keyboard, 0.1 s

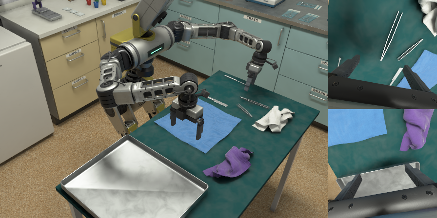R 90 821 925, 0 100 0, 76 0 -65, 110. L 446 921 1380, -19 97 -16, -47 -23 -85, 110. Base. Camera 1003, 0 62 79, 100 -1 0

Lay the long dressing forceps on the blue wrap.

L> d2 r4 s7 i1 e1 l2
